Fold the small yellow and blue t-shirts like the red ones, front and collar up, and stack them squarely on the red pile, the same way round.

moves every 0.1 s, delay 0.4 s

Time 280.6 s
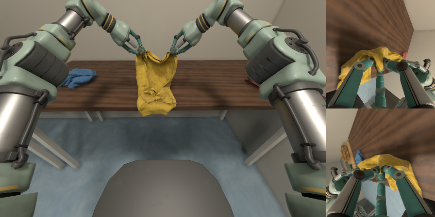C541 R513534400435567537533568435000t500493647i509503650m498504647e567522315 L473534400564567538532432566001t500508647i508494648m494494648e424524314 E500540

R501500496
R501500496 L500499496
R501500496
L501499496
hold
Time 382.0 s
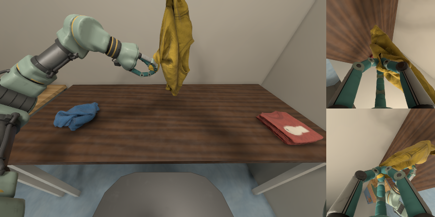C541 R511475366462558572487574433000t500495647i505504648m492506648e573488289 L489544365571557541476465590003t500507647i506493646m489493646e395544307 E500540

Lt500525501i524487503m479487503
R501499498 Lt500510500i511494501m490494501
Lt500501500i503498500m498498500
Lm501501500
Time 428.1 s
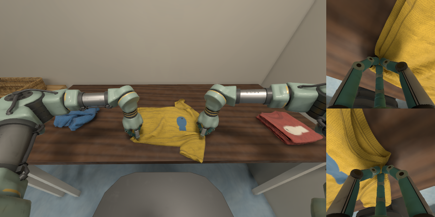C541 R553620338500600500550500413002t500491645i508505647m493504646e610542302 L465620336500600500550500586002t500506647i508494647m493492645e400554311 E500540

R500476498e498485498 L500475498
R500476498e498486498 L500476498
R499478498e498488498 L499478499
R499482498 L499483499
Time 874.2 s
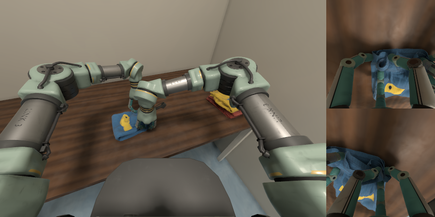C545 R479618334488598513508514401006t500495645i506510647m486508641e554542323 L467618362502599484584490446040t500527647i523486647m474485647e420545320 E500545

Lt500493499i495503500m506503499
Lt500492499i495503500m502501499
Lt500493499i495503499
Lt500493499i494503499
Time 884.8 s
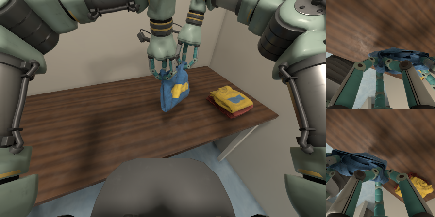C545 R521554369483598493586518547006t500496645i500512646m483503641e565511312 L500554345503598518518482597004t500511645i507496647m491492641e434507310 E500545

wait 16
B501497497
B504486488
B509471474
B513458462
B515451455
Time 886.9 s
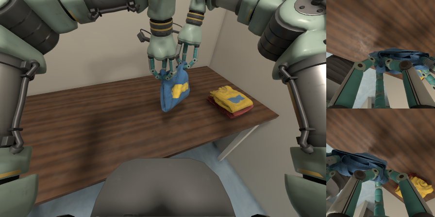C545 R521554369483598493586518547006t500496645i500512646m483503641e565511312 L500554345503598518518481597004t500511645i507496647m491492641e434507310 E500545

R507500500500500501500 B515450454
B514455459
R493496494 B510467470
B505483484
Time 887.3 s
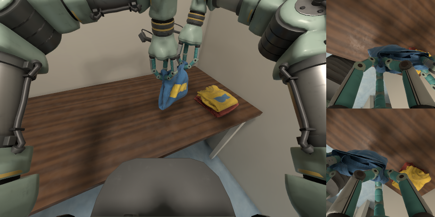C546 R522554369483598493586518547006t500496645i500512646m483503641e566512312 L501554346503598518518482597004t500511645i507496647m491492641e436507310 E500545

B504492491
B511487487
B521475476
B529464466
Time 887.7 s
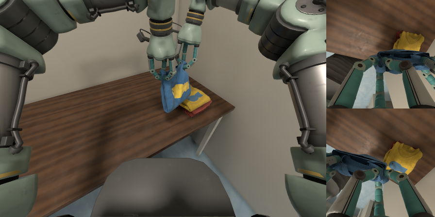C546 R519554368482598493586519547006t500496645i500512646m484503641e561511311 L499554345502598518518482597004t500511645i507496647m491492641e430507308 E500545

B531459462
B529462465
B523471474
B512485486
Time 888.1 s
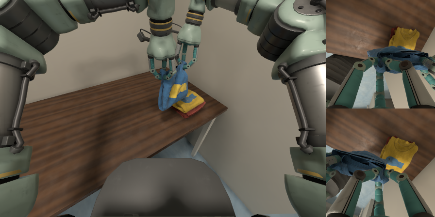C545 R522554370484599494586517548006t500496645i500512646m483503641e568512314 L501554346504598518518481597004t500511645i507495647m491492641e438508312 E500545

hold
hold
hold
hold
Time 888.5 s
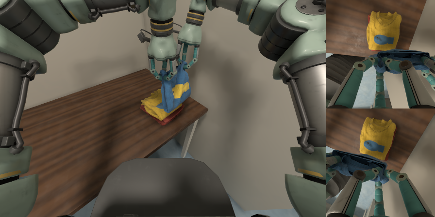C546 R519554368482598493586519547006t500496645i500512646m483503641e562511310 L499554344502598518518482597004t500511645i507495647m491492641e430507307 E500545

L507502503499500501500
L503500501
hold
hold
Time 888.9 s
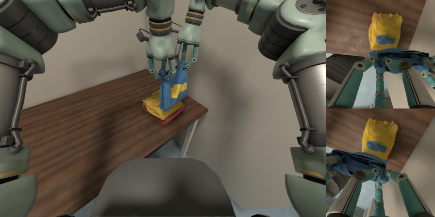C545 R521553369484598494586517548006t500496645i500512646m483503641e566511313 L500553345504598519518481597004t500511646i507495647m491492641e435507311 E500545

hold
hold
hold
hold
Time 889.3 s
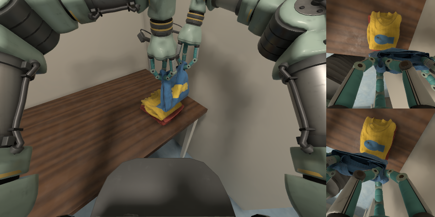C546 R521554369483598493586518548006t500496645i500512646m483503641e565511312 L500554345503598518518482597004t500511646i507495647m491493641e434507309 E500545

R500499498
hold
hold
hold
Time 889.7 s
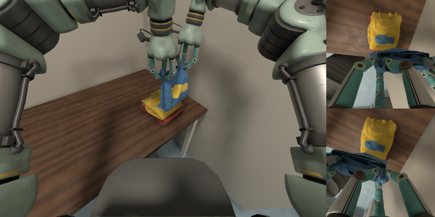C546 R521554369483598493586518548006t500496645i500512646m483503641e565511312 L500554345503598518518482597004t500511646i507495647m491493641e434507310 E500545

hold
hold
hold
hold
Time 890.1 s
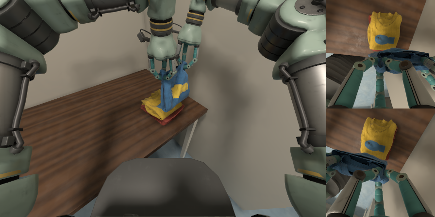C545 R521554369483598494586518548006t500496645i500512646m483503641e565511312 L500554345503598518518482597004t500511646i507495647m491493641e434507310 E500545

hold
hold
hold
hold
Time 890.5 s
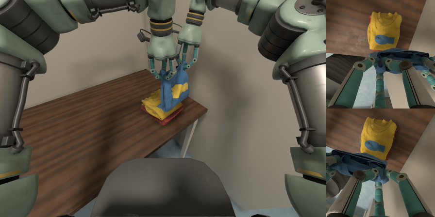C546 R521554369483598494586518548006t500496645i500512646m483503641e565511312 L500554345503598518518482597004t500511646i507495647m491493641e434507310 E500545

hold
hold
hold
hold
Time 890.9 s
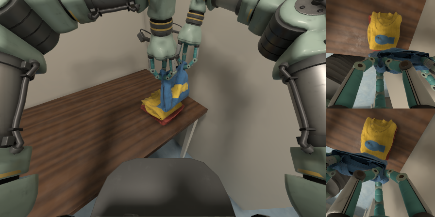C545 R521554369483598494586518548006t500496645i500512646m483503641e565511312 L500554345503598518518482597004t500511646i507495647m491493641e434507310 E500545

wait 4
R499502499 L499502500
R498506500 L497506501
R497512502 L495511502
R495516503 L494515503
R495519504 L494519504
R494521504 L493521504
R495522504 L493522504
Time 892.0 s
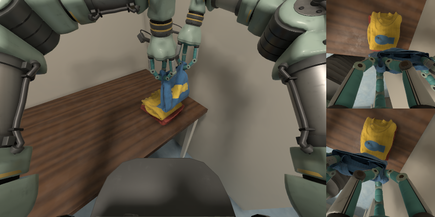C545 R520555369483598494586518547006t500496645i500512646m483503641e564512313 L499555346503598518518482597004t500511646i507495647m491492641e433509310 E500545

R494522503501499501500 L493522504501500501500
R492519505503500503500 L492520505503500503500
R490517507504500504500 L490517507504500504500
R488514510504500505500 L487514510504500505500
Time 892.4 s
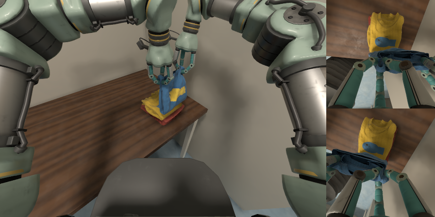C546 R519562371483598493586518548006t500496645i500512646m483503641e564517315 L497562348503598518518482597004t500511646i507495647m491492641e430513312 E500545

R486512511504500504500 L485512512504500504500
R485512512504500504500 L484511513504500504500
R485512512504500504500 L484512512504500504500
R485513512504500504500 L485513512504500504500
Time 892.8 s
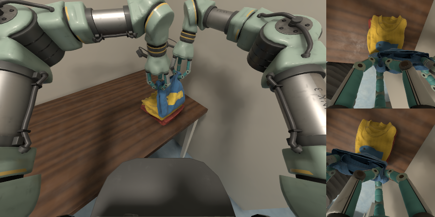C546 R515569374480598496585519548006t500496645i500512646m483503641e565521317 L495569350500598521518480596004t500511646i507495647m491492641e429516313 E500545

R487514511504501504500 L486514511503500504500
R488516510504501504500 L487515510503499504500
R488517509504500504500 L487516509503500504500
R490516508503500503500 L489516508503500503500
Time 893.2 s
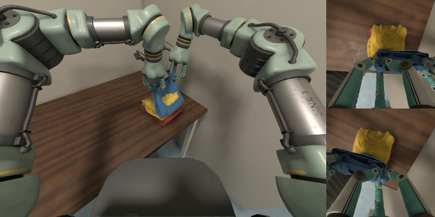C546 R510574378475597500584521550006t500496645i500512646m483503641e562526319 L489574355495597525520476595004t500511646i507495647m491492641e427518314 E500545

R491514506503500503500 L491514507503500503500
R494510504 L493511504
R496507502 L495507502502500502500
R499503501501500501500 L498503501
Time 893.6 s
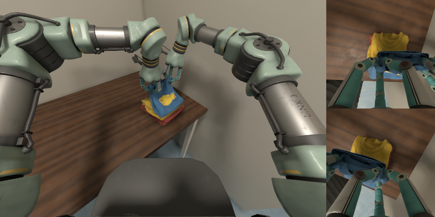C546 R506580383471596504583523550006t500496645i500512646m483503641e560531320 L485580359490595529520474594004t500511646i507496647m491493641e425520314 E500545

hold
L500499499
hold
hold
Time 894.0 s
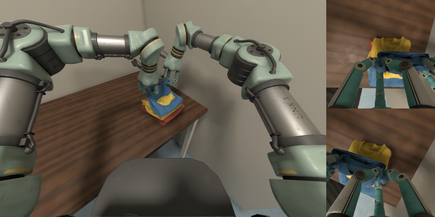C546 R503583384469595506583524551006t500496645i500512646m483503641e560533321 L482583361488594531521472594004t500511646i507496647m491493641e425522315 E500545

R500499498
hold
hold
hold
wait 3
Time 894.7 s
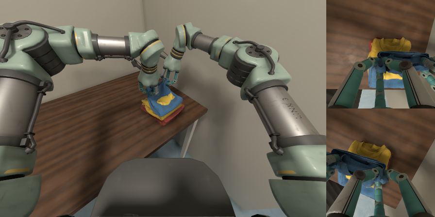C546 R503584385468595507582524551006t500496645i500512646m483503641e560534321 L482584362488594531521472594004t500511646i507496647m491492641e425522315 E500545

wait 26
R499501499 L498502500
R498505501501500501500 L496505501501500501500
R495510503502500502500 L494510503501500502500
R494513504 L493513504502500502500
R493516504502500502500 L492516504502500503500
R493518505503500502500 L492517504503500503500
R494519504503500502500 L492519504
R495520504502500502500 L493520503
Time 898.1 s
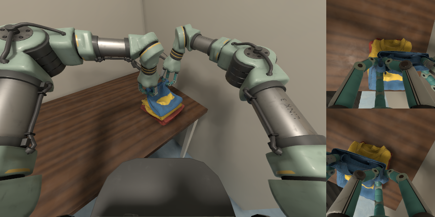C546 R502586386467594508582525551006t500496645i500512646m483503641e559536322 L481586363487594532522471593004t500511646i507496647m491492641e424524316 E500545

R496518503 L494518502501500501500
R497516502501501501500 L495515501
R498511501 L497512501501500501500
R500508500 L498508500
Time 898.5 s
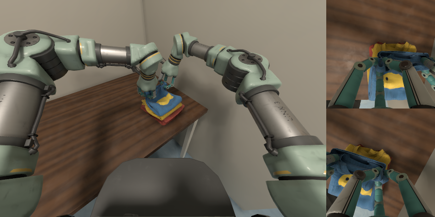C546 R499593388465593510582525552006t500496645i499512646m483503641e558541322 L478593365484592535522469592004t500511646i507496647m491492641e423527317 E500545

L499504499
hold
hold
hold
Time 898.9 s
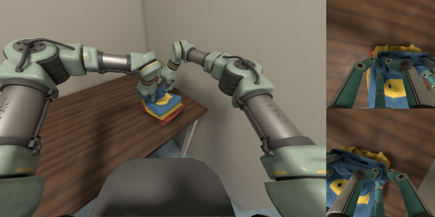C546 R498598389464593511582526552006t500496645i499512646m483503641e557544323 L477598366483592535523469592004t500511646i507496647m491492641e423530317 E500545

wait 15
R502494497 L501494498
R503488496 L502489497499500499500
R505481494499500499500 L505481495
R507476493498500498500 L506476493498500498500
R509472491498500498500 L509472492498500498500
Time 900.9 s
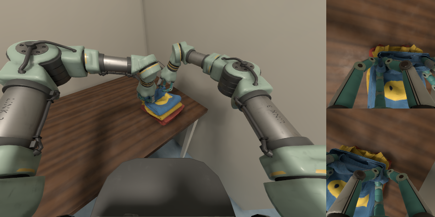C546 R498599390464593511582526552006t500496645i499512646m483503641e557545323 L476599366483592536523468592004t500511646i507496647m491492641e423531317 E500545

R510469489498500497500 L510471491497500497500
R512469488497500497500 L512470490497500497500
R512469488497500496500 L512470489497500497500
R514470487496500496500 L513470488497500496500
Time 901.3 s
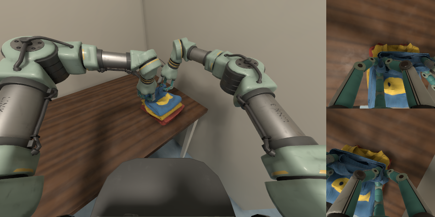C546 R500594388465593510582525552006t500496645i499512646m483503641e558540322 L478593364485593534522469593004t500511646i507496647m491492641e423527316 E500545

R514470486496500496500 L513471487496500496500
R515471486496500496500 L514472486496500496500
R516472485496500496500 L515473485496500496500
R517474484496500495500 L516474484496500496500
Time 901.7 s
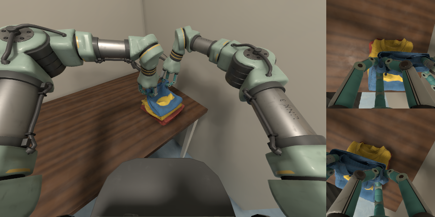C546 R503584385469595507583524551006t500496645i499512646m483503641e560533321 L482584361488594531521472594004t500511646i507496647m491492641e425521315 E500545

R518474483496500495500 L517475484496500495500
R518476482495500494500 L517477483495500495500
R519478482495500494500 L517478483495500495500
R517480483495500495500 L516481484495500495500
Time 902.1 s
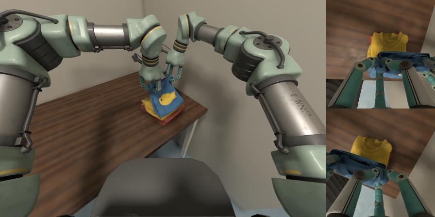C546 R508575381473596502584522550006t500496645i499512646m483503641e561526319 L487575357493596527520475595004t500511646i507496647m491492641e427517313 E500545

R516484484496500496500 L515484485496500495500
R512488487497500497500 L512489488
R509491490498500497500 L509492491498500498500
R505494494 L504495494
